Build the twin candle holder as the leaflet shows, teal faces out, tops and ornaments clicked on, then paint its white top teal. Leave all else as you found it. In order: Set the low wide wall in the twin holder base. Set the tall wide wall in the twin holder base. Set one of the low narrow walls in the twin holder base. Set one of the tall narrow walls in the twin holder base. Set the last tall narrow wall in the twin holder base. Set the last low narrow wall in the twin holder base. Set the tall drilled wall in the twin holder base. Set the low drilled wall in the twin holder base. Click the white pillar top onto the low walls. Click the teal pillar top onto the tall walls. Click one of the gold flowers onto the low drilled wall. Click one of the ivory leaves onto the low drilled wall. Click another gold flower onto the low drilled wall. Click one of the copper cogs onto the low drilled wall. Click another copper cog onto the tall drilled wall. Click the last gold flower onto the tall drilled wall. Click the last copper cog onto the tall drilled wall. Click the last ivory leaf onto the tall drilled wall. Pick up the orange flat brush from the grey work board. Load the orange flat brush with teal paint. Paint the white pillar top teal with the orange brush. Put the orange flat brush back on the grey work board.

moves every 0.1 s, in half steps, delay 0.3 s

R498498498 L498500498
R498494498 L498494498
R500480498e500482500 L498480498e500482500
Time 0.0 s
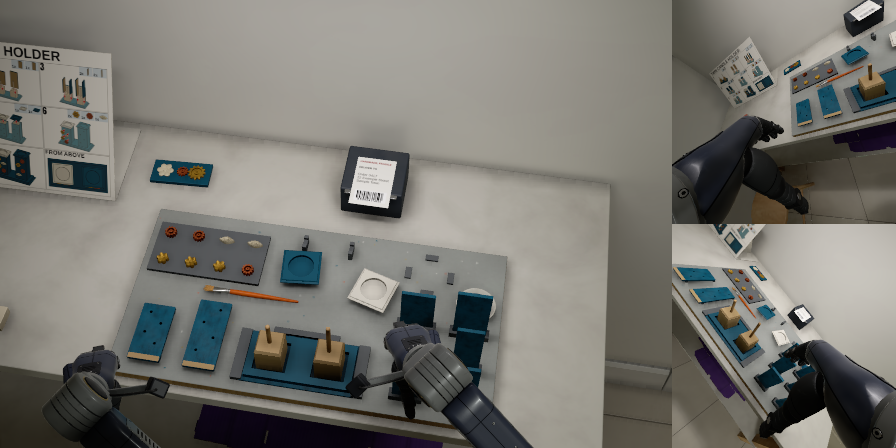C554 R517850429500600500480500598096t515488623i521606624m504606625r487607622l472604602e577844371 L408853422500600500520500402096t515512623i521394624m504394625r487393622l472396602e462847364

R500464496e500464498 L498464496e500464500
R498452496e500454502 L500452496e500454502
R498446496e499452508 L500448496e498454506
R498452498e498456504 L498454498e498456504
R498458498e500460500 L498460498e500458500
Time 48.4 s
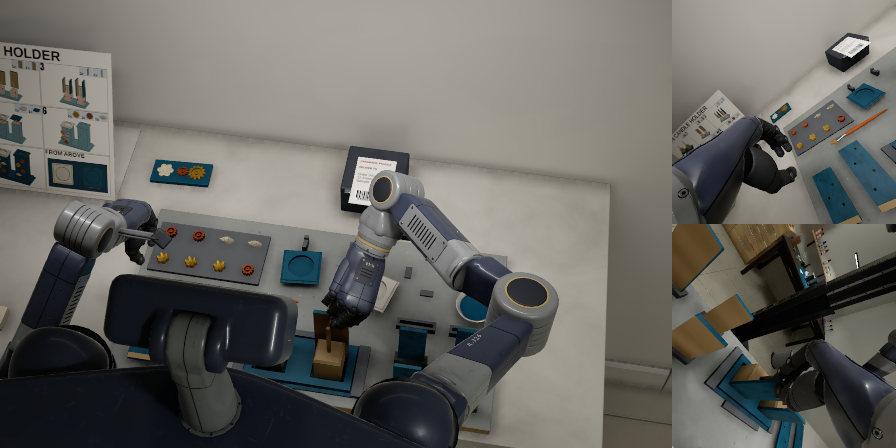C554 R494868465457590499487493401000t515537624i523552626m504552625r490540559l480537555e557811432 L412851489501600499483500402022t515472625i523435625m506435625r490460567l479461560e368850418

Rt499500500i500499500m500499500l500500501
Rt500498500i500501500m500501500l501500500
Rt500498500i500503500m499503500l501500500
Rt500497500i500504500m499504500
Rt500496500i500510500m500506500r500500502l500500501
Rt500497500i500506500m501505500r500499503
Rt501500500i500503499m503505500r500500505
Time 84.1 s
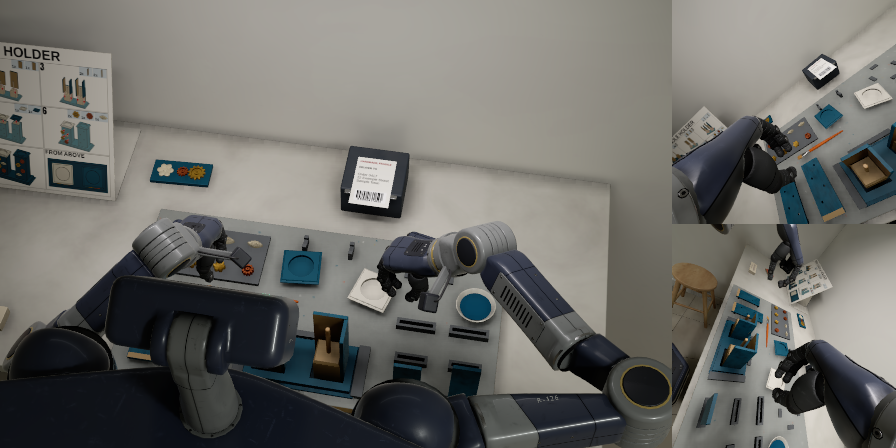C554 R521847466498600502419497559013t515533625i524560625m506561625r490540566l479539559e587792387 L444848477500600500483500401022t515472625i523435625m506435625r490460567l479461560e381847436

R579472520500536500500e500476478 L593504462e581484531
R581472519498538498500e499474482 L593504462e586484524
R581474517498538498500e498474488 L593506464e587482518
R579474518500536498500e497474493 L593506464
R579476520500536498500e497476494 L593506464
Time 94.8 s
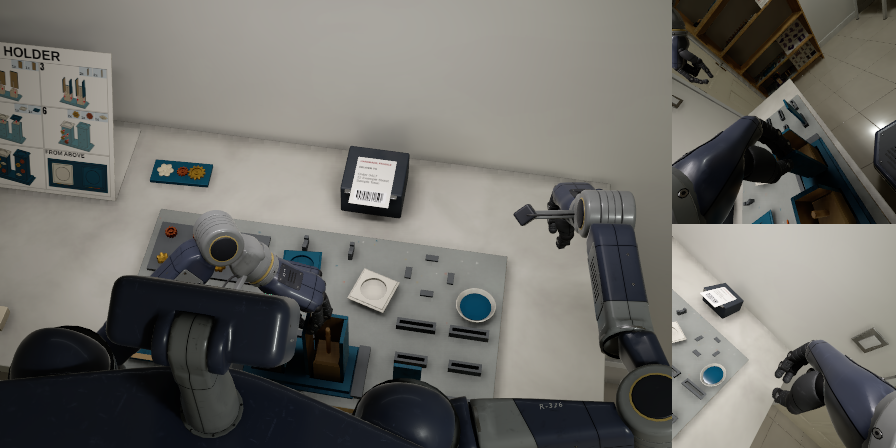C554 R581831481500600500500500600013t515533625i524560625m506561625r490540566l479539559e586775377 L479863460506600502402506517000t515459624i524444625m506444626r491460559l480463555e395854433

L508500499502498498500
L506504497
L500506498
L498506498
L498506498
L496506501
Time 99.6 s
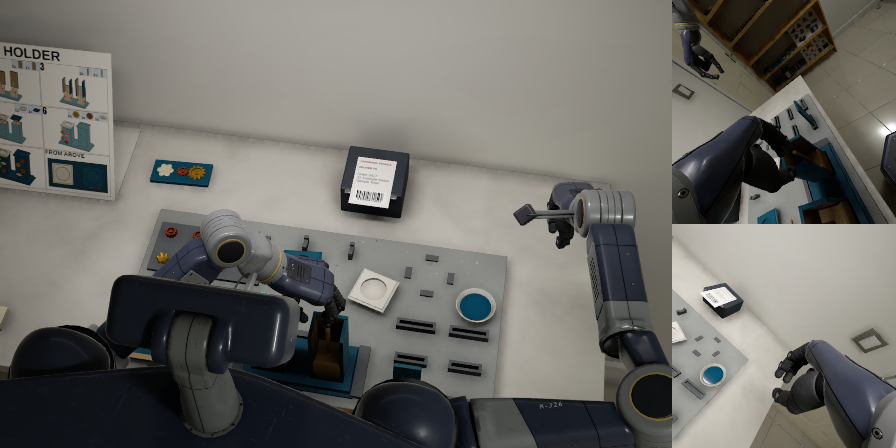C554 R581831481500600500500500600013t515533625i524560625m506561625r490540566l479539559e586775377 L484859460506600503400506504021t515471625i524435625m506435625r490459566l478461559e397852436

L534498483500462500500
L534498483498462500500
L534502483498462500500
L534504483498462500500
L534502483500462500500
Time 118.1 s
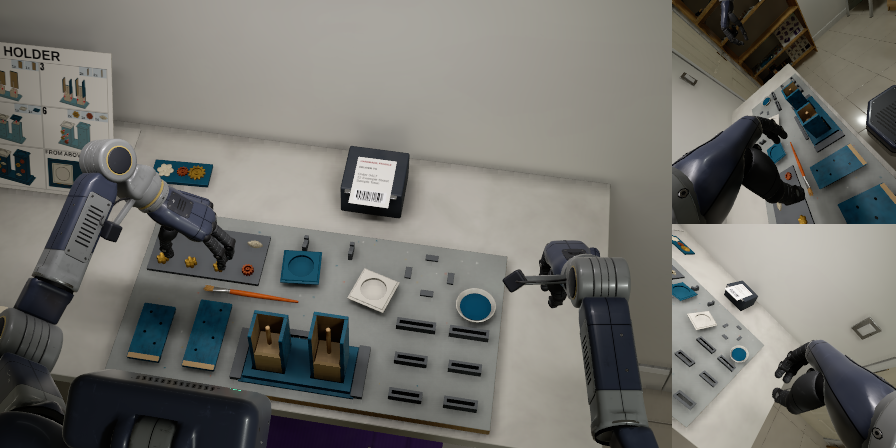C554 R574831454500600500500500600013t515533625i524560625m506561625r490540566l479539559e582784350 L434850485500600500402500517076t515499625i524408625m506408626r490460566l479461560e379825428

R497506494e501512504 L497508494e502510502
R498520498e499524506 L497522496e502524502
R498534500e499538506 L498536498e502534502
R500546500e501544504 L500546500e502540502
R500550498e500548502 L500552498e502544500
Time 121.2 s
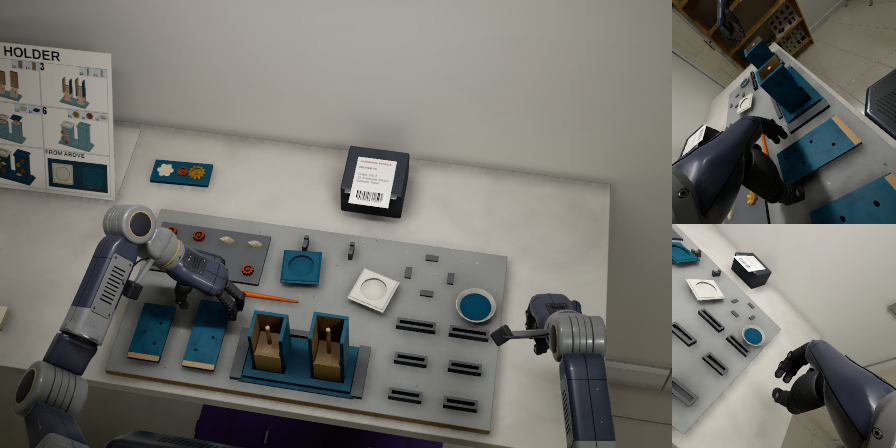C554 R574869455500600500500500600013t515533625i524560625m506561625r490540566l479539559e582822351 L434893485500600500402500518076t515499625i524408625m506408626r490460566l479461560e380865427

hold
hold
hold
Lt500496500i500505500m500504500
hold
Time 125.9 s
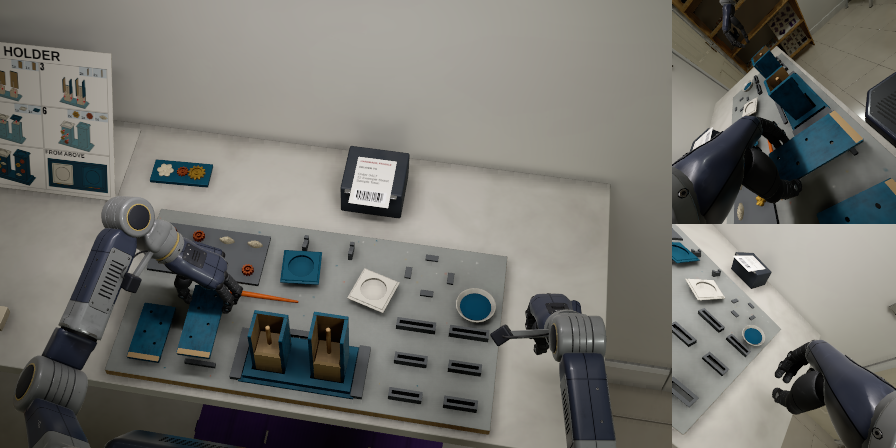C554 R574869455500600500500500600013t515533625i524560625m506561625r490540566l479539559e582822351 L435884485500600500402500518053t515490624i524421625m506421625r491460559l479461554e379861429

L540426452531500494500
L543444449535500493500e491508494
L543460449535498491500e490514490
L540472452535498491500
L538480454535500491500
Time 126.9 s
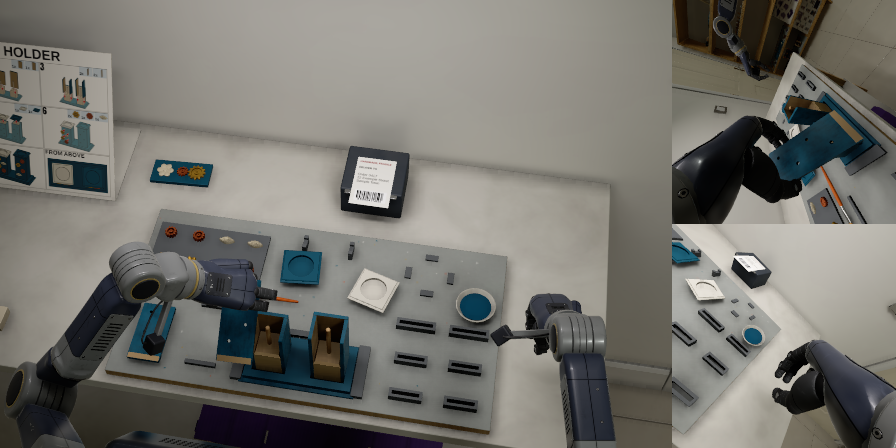C554 R574869455500600500500500600013t515533625i524560625m506561625r490540566l479539559e582822351 L455853466510584553401502516053t516490624i524421625m506421625r491460559l479461554e376864427

L529504468535500491500
L529506470535500491500
L527510472537500493500
L525512473537498493500
L524512475537498491500
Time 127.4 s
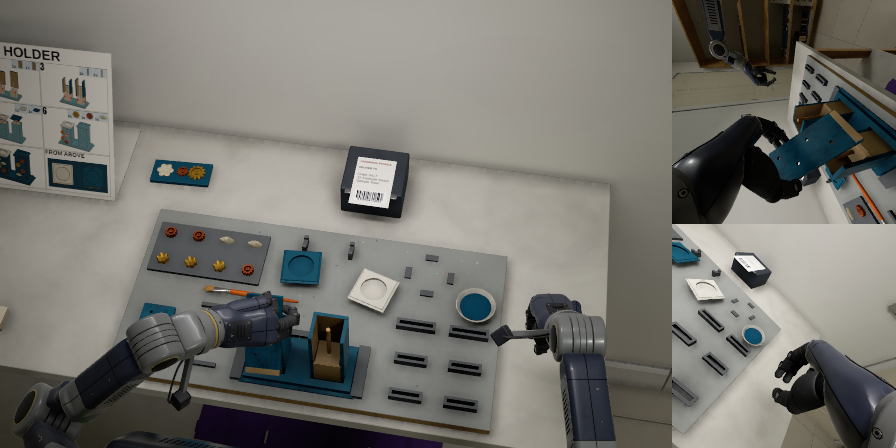C554 R574869455500600500500500600013t515533625i524560625m506561625r490540566l479539559e582822351 L465852457514561578401503516053t516490624i524421625m506421625r491460559l479461554e378874421

L524512477535498491500e507554438
L523512479535498493500
L523516481537500493500
L529522480533500494500
L537528479526498495500
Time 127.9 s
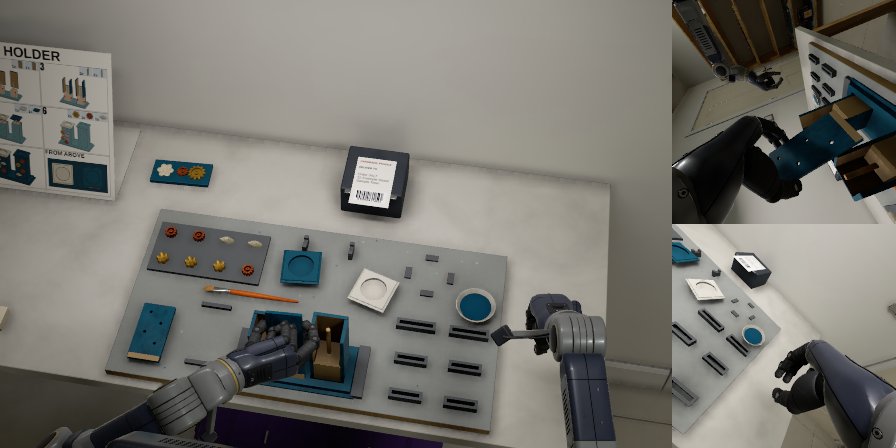C554 R574869455500600500500500600013t515533625i524560625m506561625r490540566l479539559e582822351 L473854451516530594401505516053t516490624i524421625m506421625r491460559l479461554e381888407

L542538488516500497500
L538546499
L524540508
L508530511
L501524508
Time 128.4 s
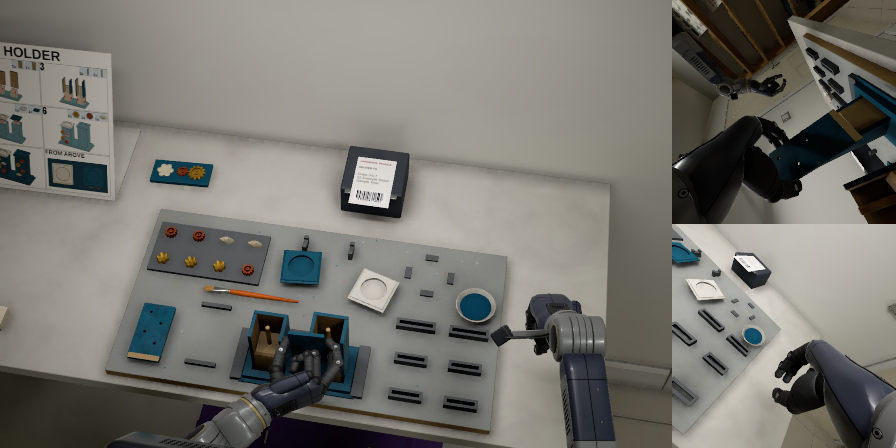C554 R574869455500600500500500600013t515533625i524560625m506561625r490540566l479539559e582822351 L483860447516503599401505516053t516490624i524421625m506421625r491460559l479461554e387900385

L499522506
L498514502
hold
hold
hold
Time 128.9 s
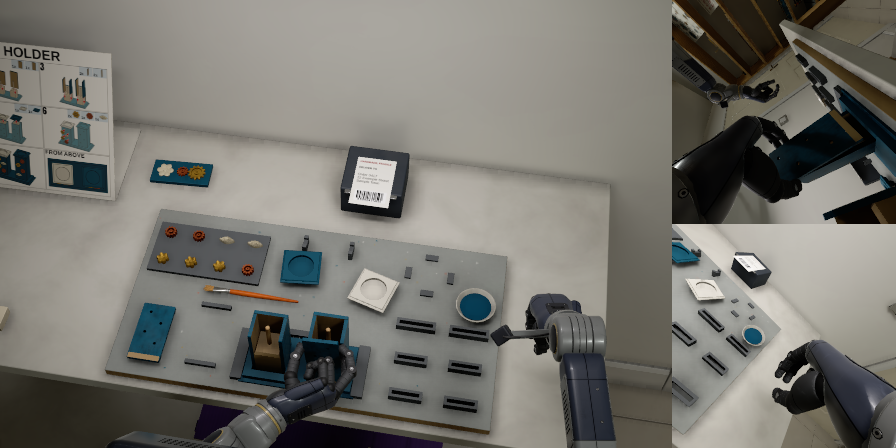C554 R574869455500600500500500600013t515533625i524560625m506561625r490540566l479539559e582822351 L486869449517503599402505517053t516490624i524421625m506421625r491460559l479461554e388902380

L497500505502500500500
L498502509
L496502511502500500500
L498502509502500500500
L497504505
L498506498
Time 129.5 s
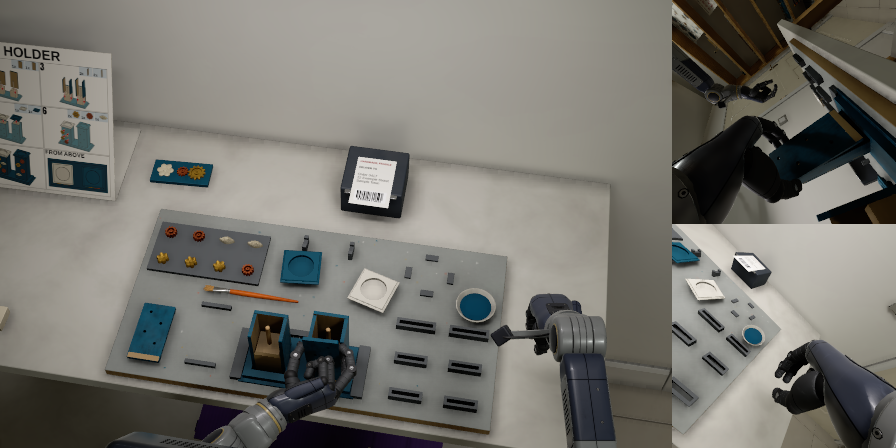C554 R574869455500600500500500600013t515533625i524560625m506561625r490540566l479539559e582822351 L486870451517502599402505517053t516490624i524421625m506421625r491460559l479461554e387902380

L498508498
L498506498
L494504499
L490504500
L494504499501500504500
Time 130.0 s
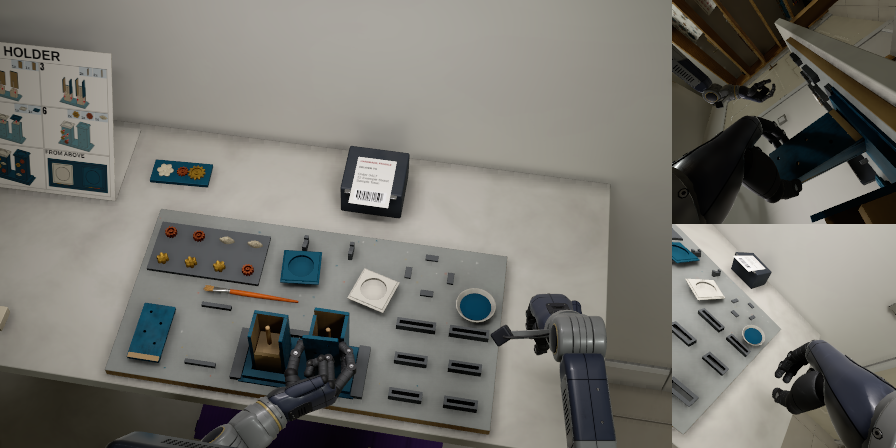C554 R574869455500600500500500600013t515533625i524560625m506561625r490540566l479539559e582822351 L486872452517501599402505517053t515490624i524421625m506421625r491460559l479461554e387902379

L502504500501500508500
L504506497502498510500
L506506497501498508500
L504506497
L501508496498500502500
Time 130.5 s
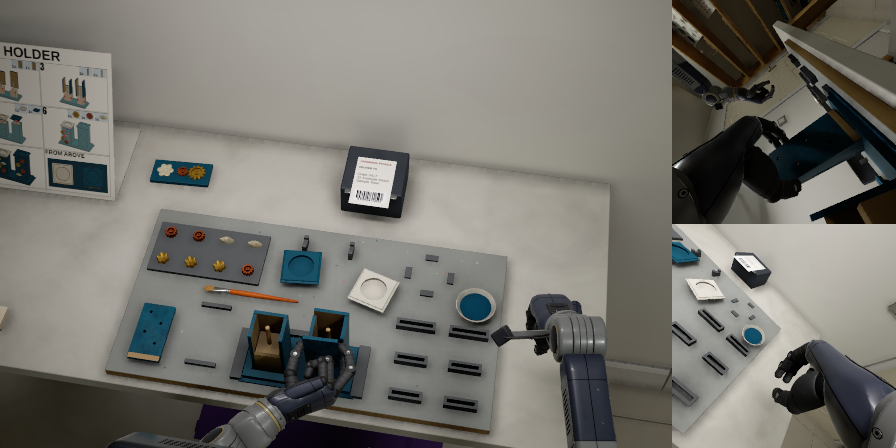C554 R574869455500600500500500600013t515533625i524560625m506561625r490540566l479539559e582822351 L486872452517501599402503517053t515489624i523421625m506421625r491460559l479461554e386901380

hold
hold
hold
L498500500
L498494498500502502500
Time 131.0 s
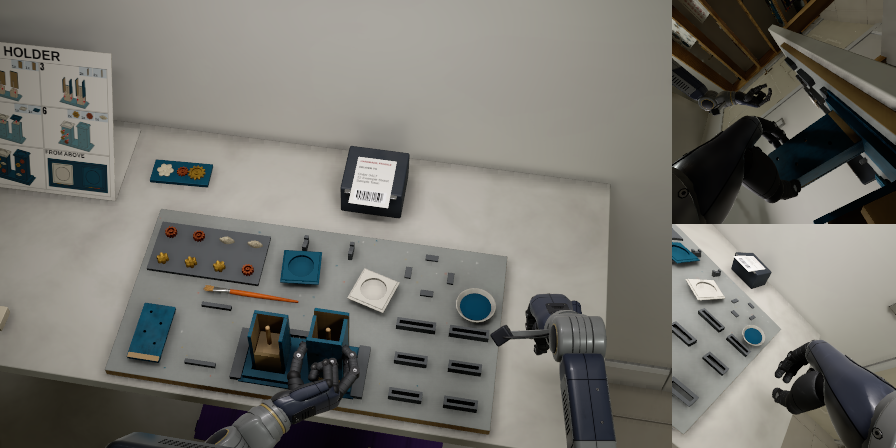C554 R574869455500600500500500600013t515533625i524560625m506561625r490540566l479539559e582822351 L487873451516501599401499516053t514490624i523421625m506421625r491460559l479461554e388902381

L495490497500502498500
L493488495499502494500
L491490494498500490500
L491494496498500490500
L493496497
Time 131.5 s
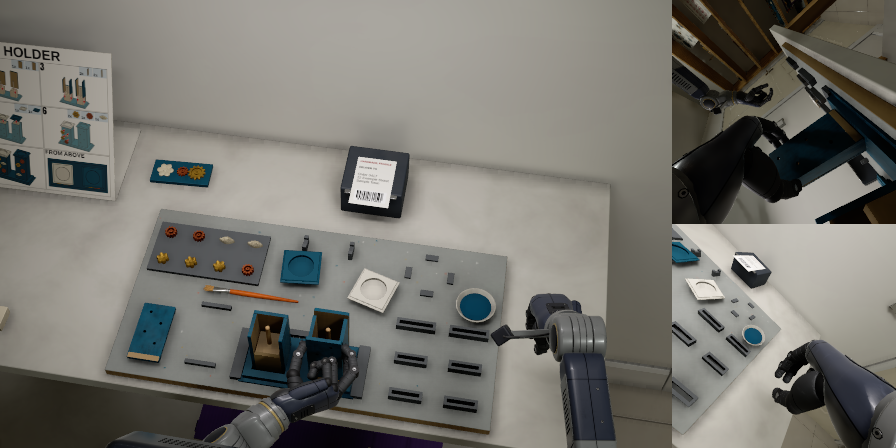C554 R574869455500600500500500600013t515533625i524560625m506561625r490540566l479539559e582822351 L487871451517501598402500517053t515490624i524421625m506421625r491460559l479461554e387901382

hold
hold
hold
hold
L494500503504498497500
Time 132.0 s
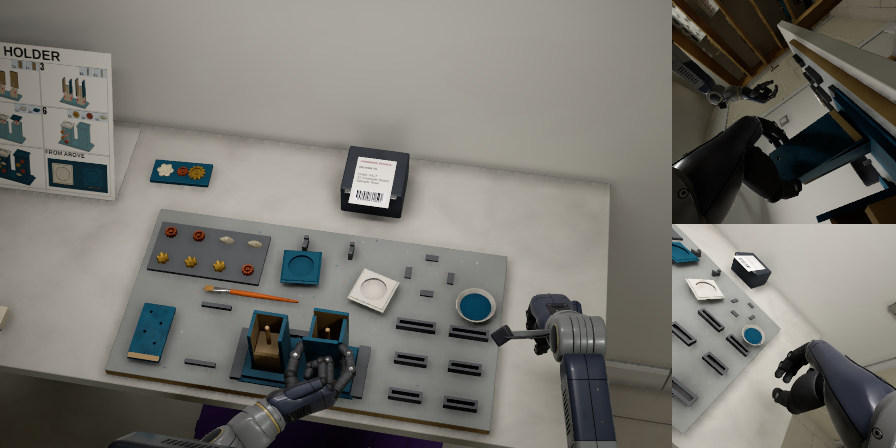C554 R574869455500600500500500600013t515533625i524560625m506561625r490540566l479539559e582822351 L486870451518501598402505518053t516490624i524421625m506421625r491460559l479461554e386902380

L495502505507498497500
L496504503
L498506498
L497506496
L498506498
L494504499
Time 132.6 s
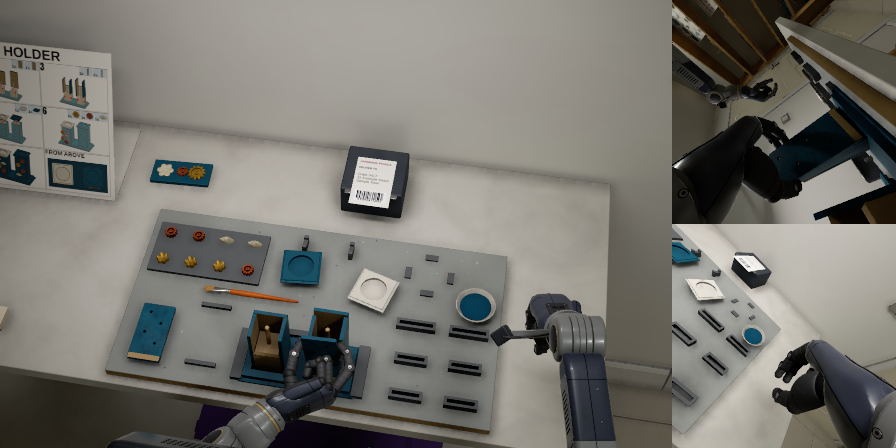C554 R574869455500600500500500600013t515533625i524560625m506561625r490540566l479539559e582822351 L486871452517498599402506517053t516490624i524421625m506421625r491460559l479461554e387902377

L492502500
L496500499501500504500
L500502498501500508500
L503502495502500510500
L505502495501500508500
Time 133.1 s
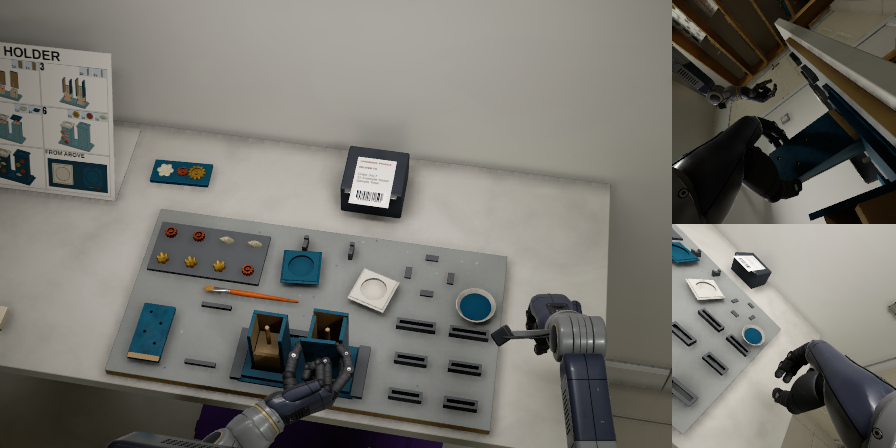C554 R574869455500600500500500600013t515533625i524560625m506561625r490540566l479539559e582822351 L485872451517498598402506517053t516489624i524420625m506421625r491460559l479461554e386902376

L505502495
L503504495500500502500
L499502496
hold
hold
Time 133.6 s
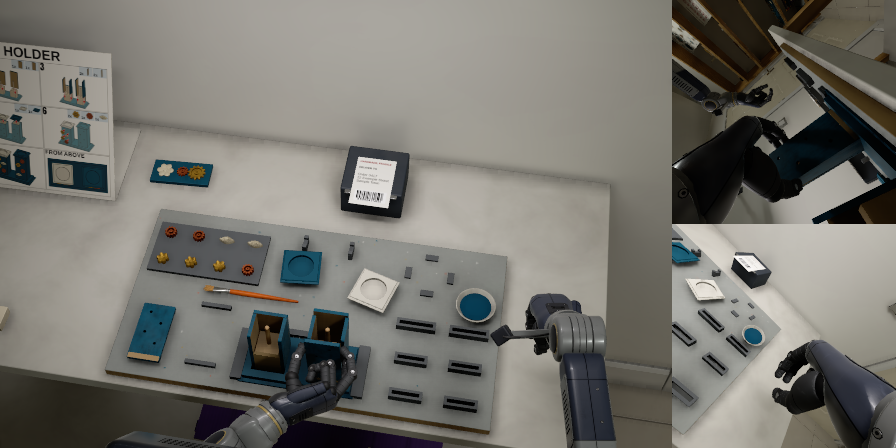C554 R574869455500600500500500600013t515533625i524560625m506561625r490540566l479539559e582822351 L487873451517498598402499517053t516490624i524421625m506421625r491460559l479461554e386902379

L500500500498500500500
L500502502496500503500
L500506500
L500506500498500502500
hold
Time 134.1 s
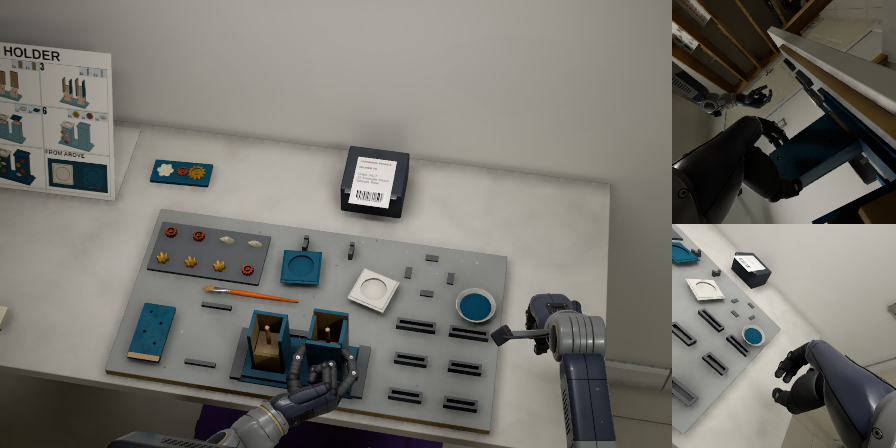C554 R574869455500600500500500600013t515533625i524560625m506561625r490540566l479539559e582822351 L487873451517498598402498517053t516490624i524421625m506421625r491460559l479461554e387902380

hold
hold
Lt500488499i500506499m500506499
Lt500501500i500501500m500501500
Lt500501500i500498500m500498500
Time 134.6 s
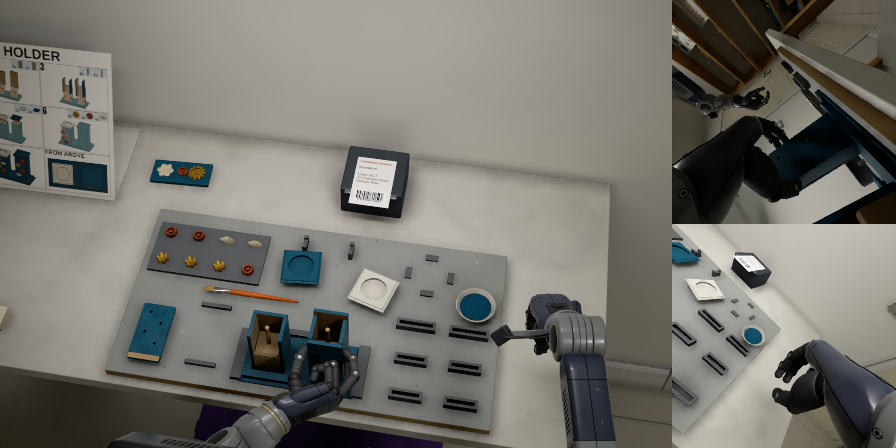C554 R574869455500600500500500600013t515533625i524560625m506561625r490540566l479539559e582822351 L488875451517500598402497517054t516490624i524421625m506421625r491460559l479461554e387901381

Lt500502500i500497500m500497500
Lt500502500i500496500m500496500
Lt500507500i500492500m500491500r500500502l500500501
Li500492500r500500503l500500502
Lt499503500m500494500r500500504l500499504
Lr499500504
Lt499499500r499499503l500500503
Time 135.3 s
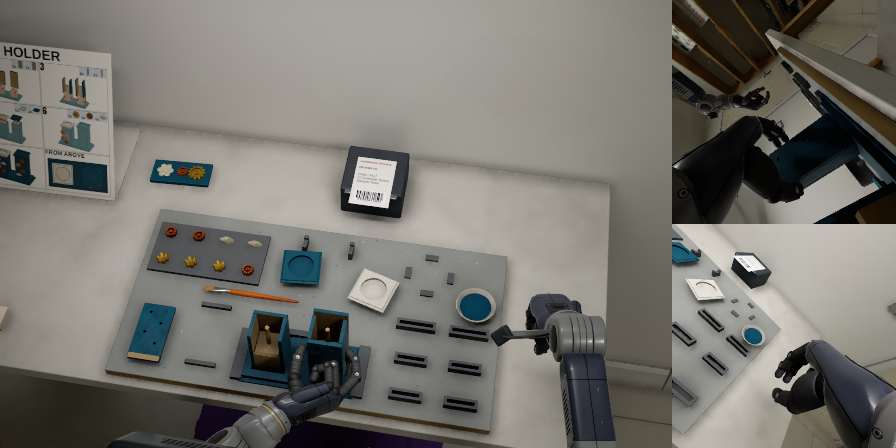C554 R574869455500600500500500600013t515533625i524560625m506561625r490540566l479539559e582822351 L488875451517500598402497517067t516496625i524414625m506414625r491460560l479462554e387901381

Lt500499500r500500502
Lr500500502
Ll500500501
hold
hold
hold
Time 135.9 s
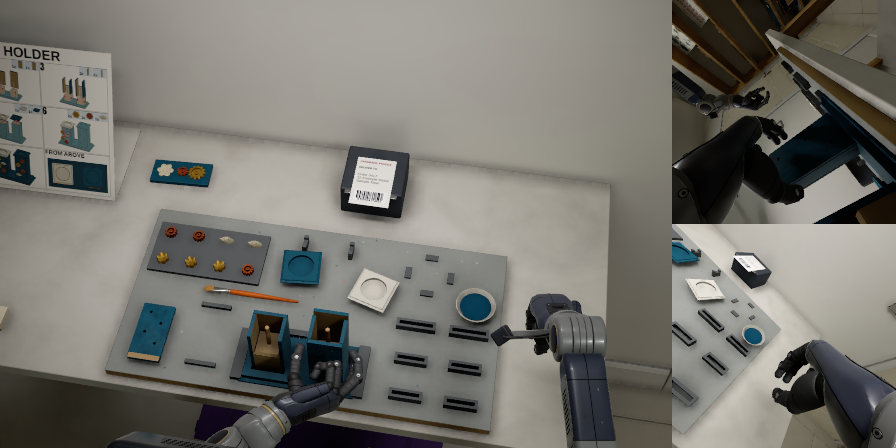C554 R574869455500600500500500600013t515533625i524560625m506561625r490540566l479539559e582822351 L488875451517500598402497517072t515497624i524410625m506410625r490460566l479461559e387901381

L496500489
L493500473
L489498465
L490498467
L494500477
hold
L497500496
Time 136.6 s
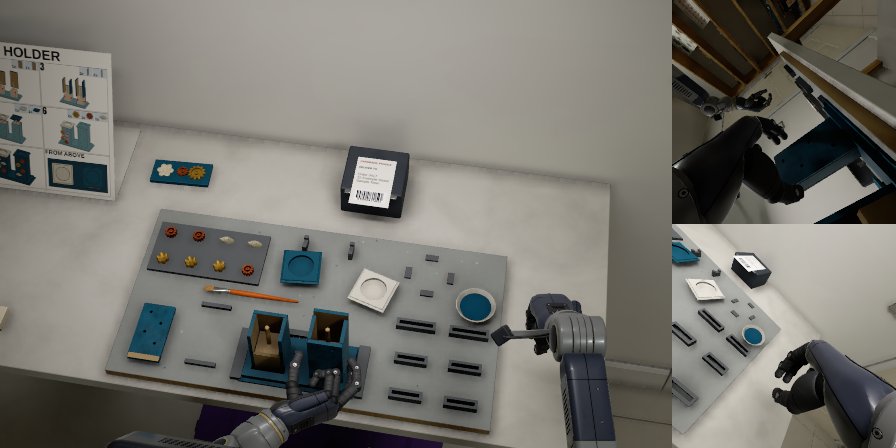C554 R574869455500600500500500600013t515533625i524560625m506561625r490540566l479539559e582822351 L487875447518500598402497518072t515497624i524410625m506410625r490460566l479461560e385902378

hold
hold
L491478498492500501500t500502500i500498500m500498500e515504503
L479458498482500503500e523504516
L464446501472500503500t500501500m500498500e515490558
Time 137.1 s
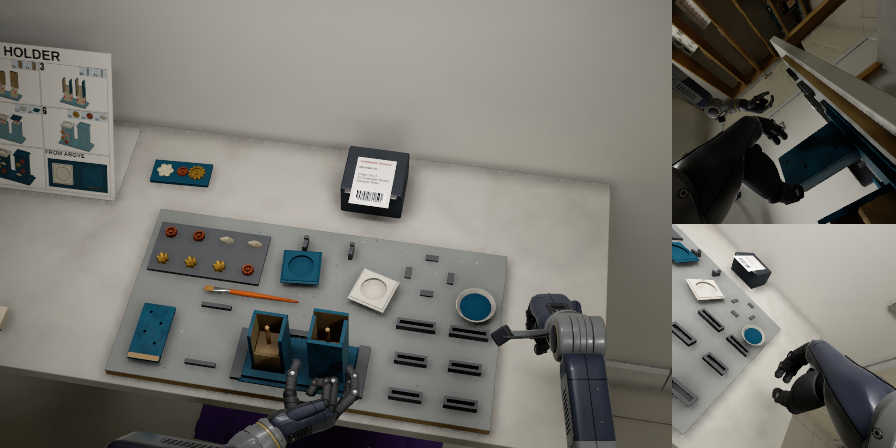C554 R574869455500600500500500600013t515533625i524560625m506561625r490540566l479539559e582822351 L486875444517500598402497517072t515497624i524410625m506410625r490460566l479461560e384901377

L447442510464500505500e500472600
L435450520462500505500
L424464531463500507500
L420476538463498507500
L420484540462498505500
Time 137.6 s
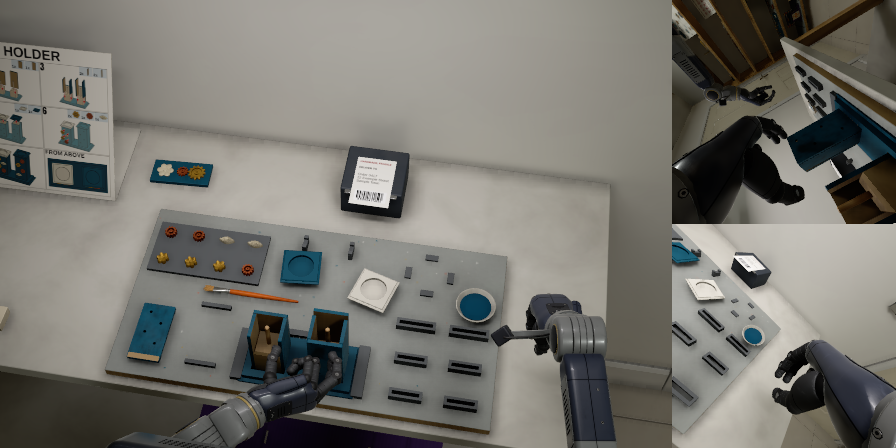C554 R574869455500600500500500600013t515533625i524560625m506561625r490540566l479539559e582822351 L477864445517524596402498518075t515499624i524408625m506408625r490460566l479461560e386899389

L423492543460500505500
L423498545461500507500
L423504545463498507500
L423506545462498505500
L425510545462500505500
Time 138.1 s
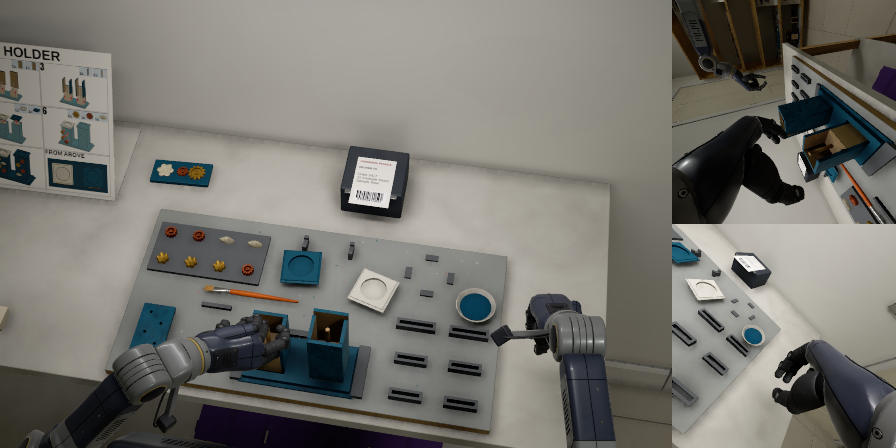C554 R574869455500600500500500600013t515533625i524560625m506561625r490540566l479539559e582822351 L456860456514557581402498519075t515499624i524408625m506408625r490460566l479461560e375885407

L427514544463500507500e470462516
L427520546463498507500e468456516
L427524546463498507500e475458517
L431530546463500507500
L433534545463500507500
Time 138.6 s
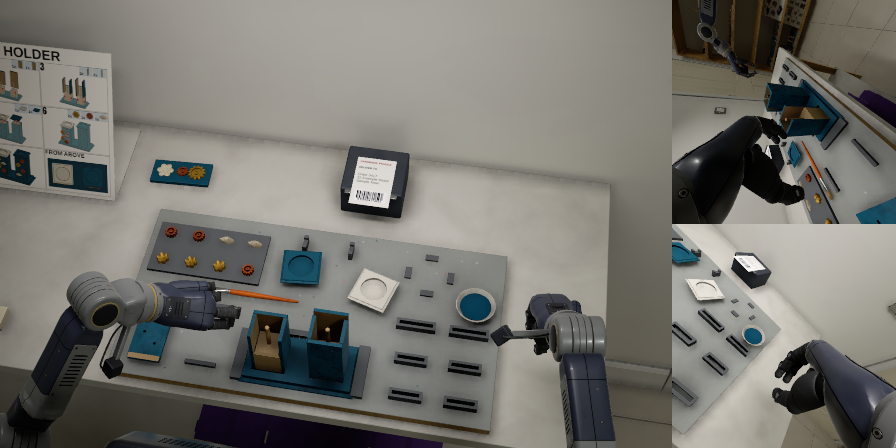C554 R574869455500600500500500600013t515533625i524560625m506561625r490540566l479539559e582822351 L435864468510582556402499519075t515499624i524408625m506408625r490460566l479461560e365875412

L437542542463498507500
L442550539463498507500
L453558531465500507500
L466558525469500506500
L479548516477498506500
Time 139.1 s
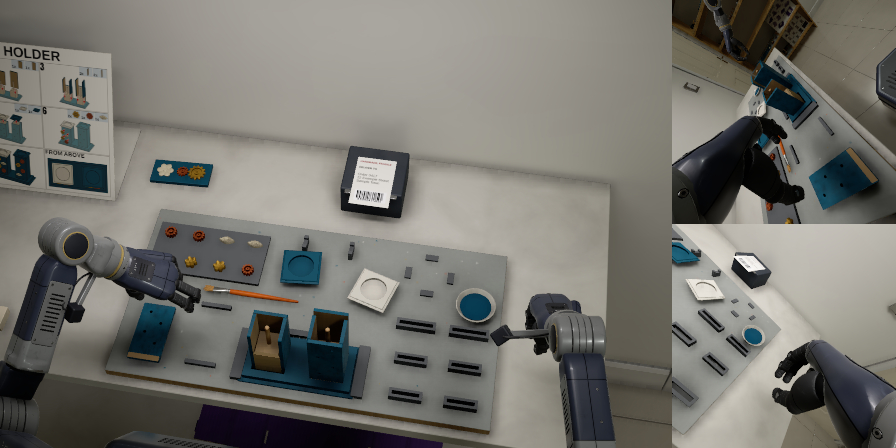C554 R574869455500600500500500600013t515533625i524560625m506561625r490540566l479539559e582822351 L417875479504597523402500518075t515499624i524408625m506408625r490460566l479461560e362866417

L489534508485498505500
L494518501
hold
hold
L500498498500500500500
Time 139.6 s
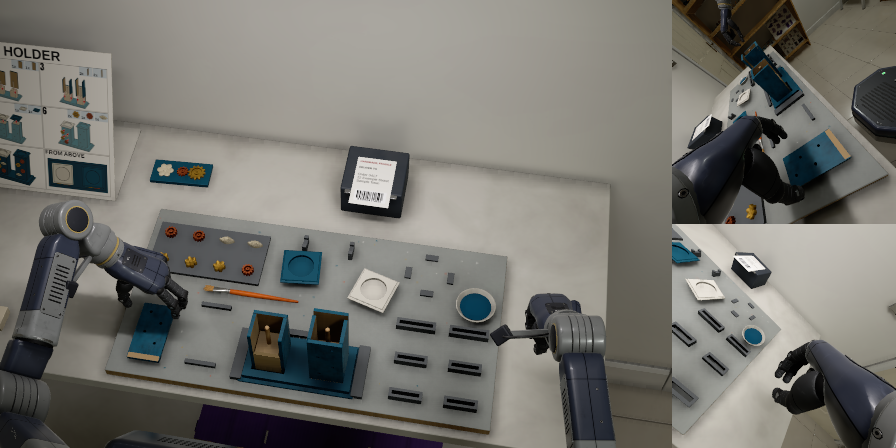C554 R574869455500600500500500600013t515533625i524560625m506561625r490540566l479539559e582822351 L410888483500600499402500518075t515499624i524408625m506408625r490460566l479461560e366861423

hold
hold
hold
hold
L502500498
hold
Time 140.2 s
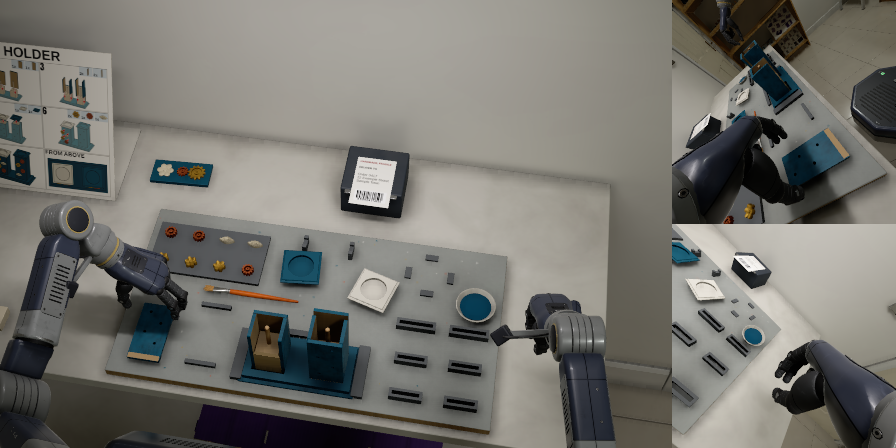C554 R574869455500600500500500600013t515533625i524560625m506561625r490540566l479539559e582822351 L410888483500600499402500518075t515499624i524408625m506408625r490460566l479461560e366861423

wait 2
L500512498
L498526498
L498534498e499508494
L498534498
L498528498
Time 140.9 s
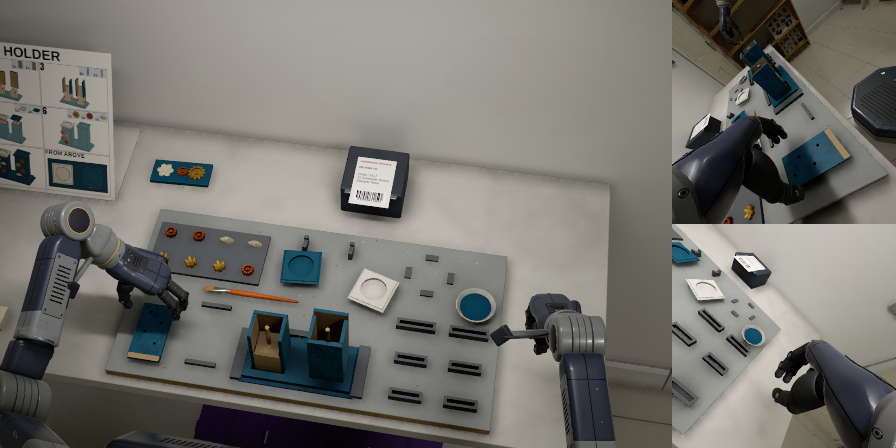C554 R574869455500600500500500600013t515533625i524560625m506561625r490540566l479539559e582822351 L410889483500600499402500518075t515499624i524408625m506408625r490460566l479461560e367862423

L500522498
L500512498
hold
L498500498
hold
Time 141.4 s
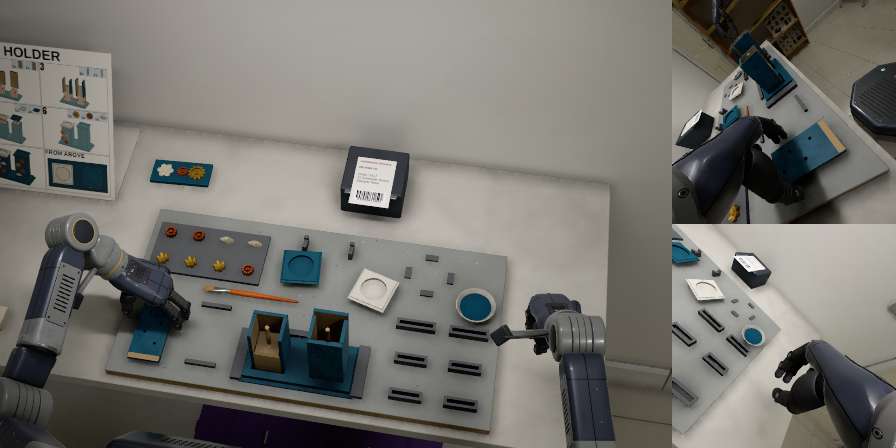C554 R574869455500600500500500600013t515533625i524560625m506561625r490540566l479539559e582822351 L410897483500600499402500518075t515499624i524408625m506408625r490460566l479461560e367865421

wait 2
Lt500495500i500506500m500505500
hold
Li500506500m500505500
Lt500496500i500506500m500505500
Lt500496500i500506500m500505500
Lt500496500i500505500m500505500
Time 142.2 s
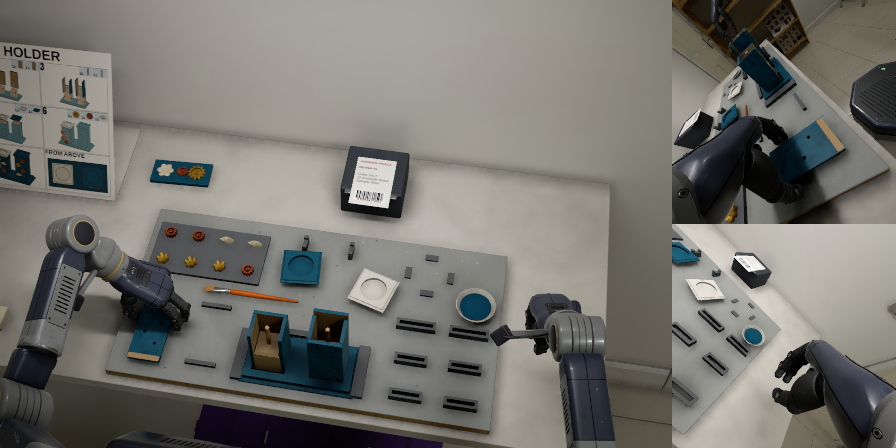C554 R574869455500600500500500600013t515533625i524560625m506561625r490540566l479539559e582822351 L410898483500600499402500518068t515495624i524413625m506411625r490460566l479461560e367865421

Lt500496500i500505500m500505500
Lt500501500i499500500m500505500
Lt500501500m500505500
Lt500495500i500502500m500501500
Lt501485499i500507500m500504499r500500498l500499498
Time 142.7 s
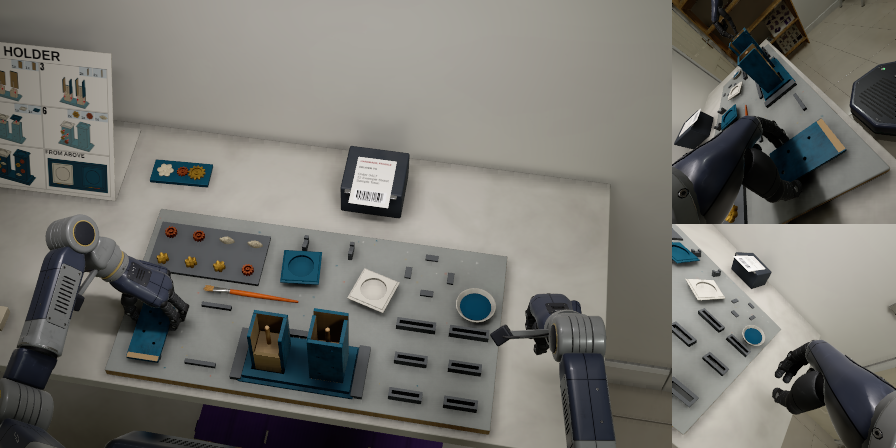C554 R574869455500600500500500600013t515533625i524560625m506561625r490540566l479539559e582822351 L410898483500600499402500518057t515491624i524419625m506419625r490460566l479461560e367865421

Lt501477498i500511499m500507498r500500497l501500497
Lt501477497i499511499m500510497l501499497
Lt501476497i499513498m500512497r500500497l501499497
Lr500500497
Ll500500498
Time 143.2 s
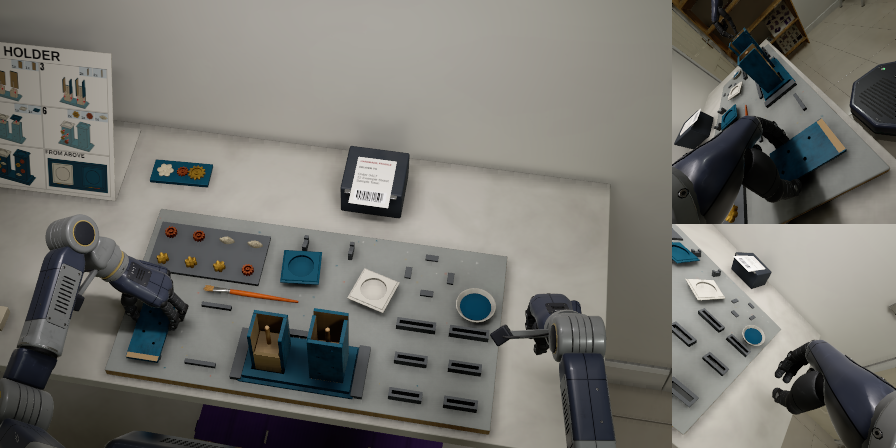C554 R574869455500600500500500600013t515533625i524560625m506561625r490540566l479539559e582822351 L410898483500600499402500518054t515489624i524420625m506420625r490460564l479461558e367865421

Lr500500497l500500498
Ll501502500
hold
hold
Ll501501501
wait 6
L500480498
L500462498
L500456498
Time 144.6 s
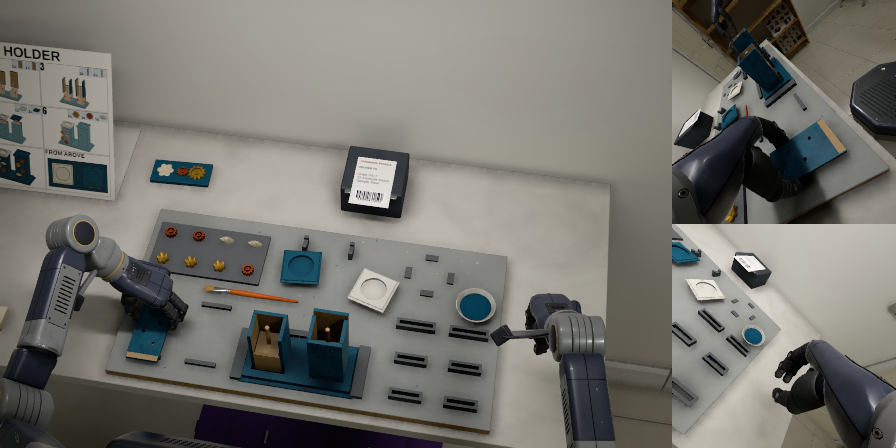C554 R574869455500600500500500600013t515533625i524560625m506561625r490540566l479539559e582822351 L410898483500600499402500518053t515490625i524421625m507421625r490460559l480462555e367865421

L500464498
L500478498
hold
hold
hold
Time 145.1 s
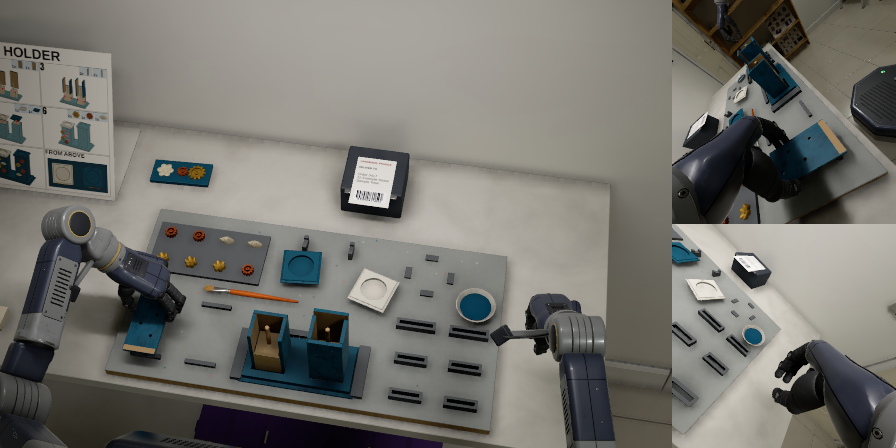C554 R574869455500600500500500600013t515533625i524560625m506561625r490540566l479539559e582822351 L410890483500600499402500518053t515490625i524421625m507421625r490460559l480462555e366862422

hold
Le517514503
Le531524504
Le536524505
Le534520506
Le534520506
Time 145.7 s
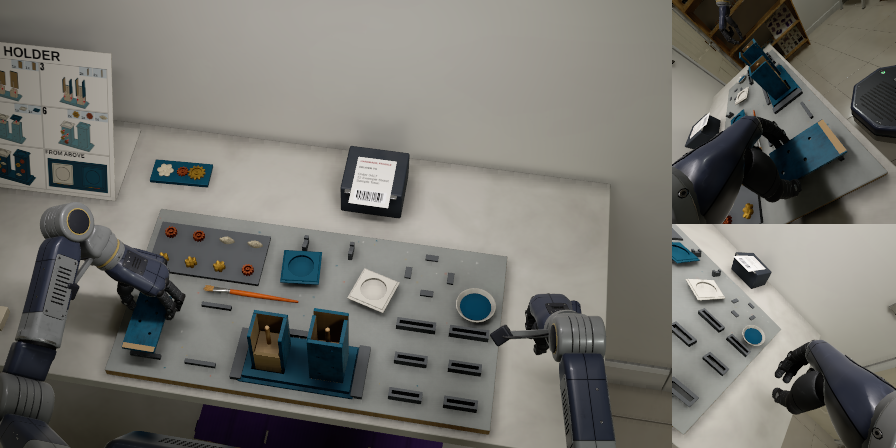C554 R574869455500600500500500600013t515533625i524560625m506561625r490540566l479539559e582822351 L410889483500600499402500518053t515490625i524421625m507421625r490460559l480462555e368863423

L501496496502500500500
L506490489510500498500
L511482482520498496500
L518476474528498495500
L523476469531498492500
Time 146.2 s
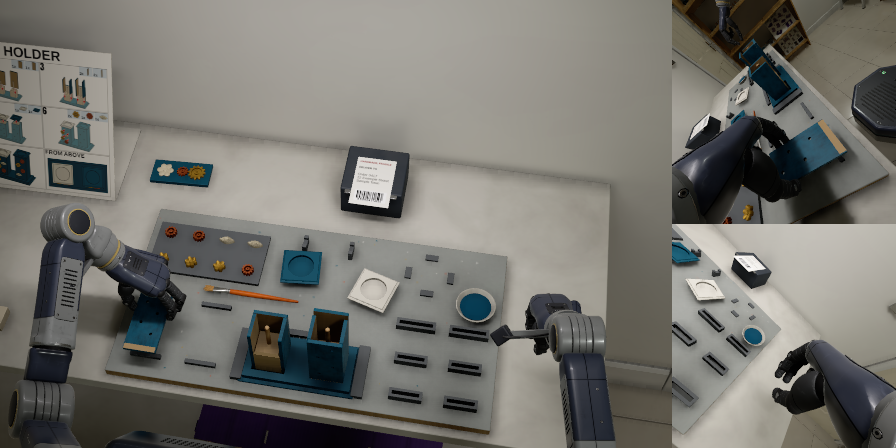C554 R574869455500600500500500600013t515533625i524560625m506561625r490540566l479539559e582822351 L410889483501600501402500518053t515490625i524421625m507421625r490460559l480462555e375869423

L526480465533500492500
L528482464535500491500
L530482464535498491500
L530484464533498492500
L530486464533500492500
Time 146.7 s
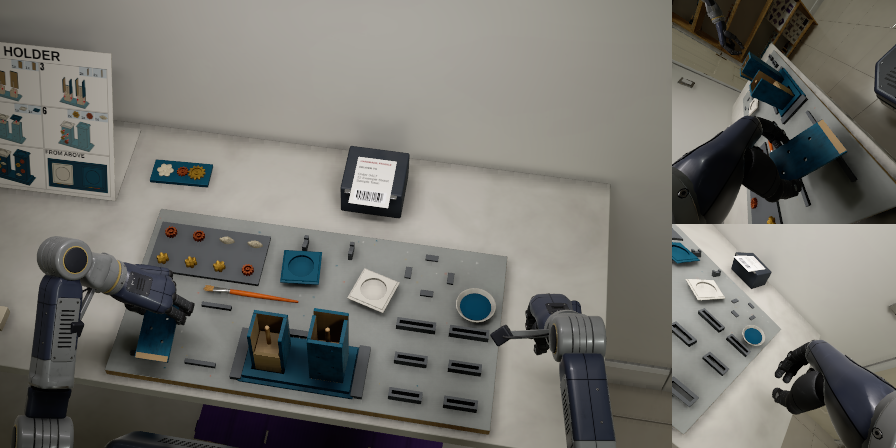C554 R574869455500600500500500600013t515533625i524560625m506561625r490540566l479539559e582822351 L416883477506596529401501517053t515490625i524421625m507421625r490460559l480462555e375880414

L530488464535500491500
L532488463535500491500
L532490465533498492500
L533490467533498492500
L534490467535500491500
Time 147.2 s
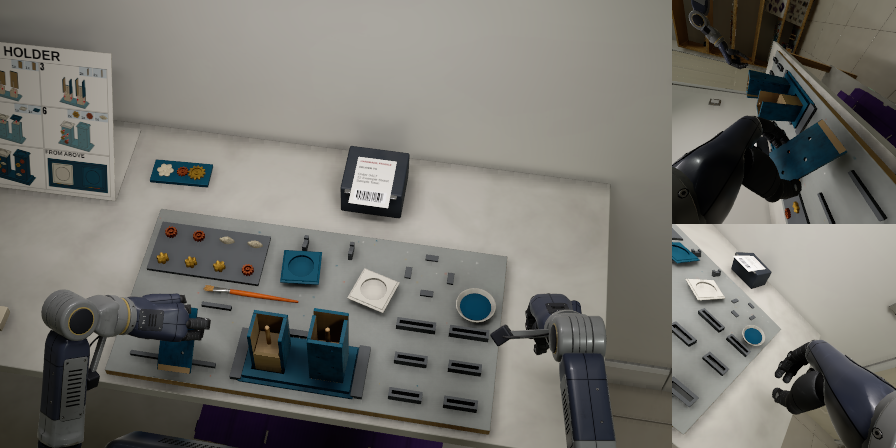C554 R574869455500600500500500600013t515533625i524560625m506561625r490540566l479539559e582822351 L426879468512580559401503516053t515490625i524421625m507421625r490460559l480462555e379892400

L534492465535500493500
L532492465535498493500
L533492467535498491500
L535492469535500491500
L535492471535500491500
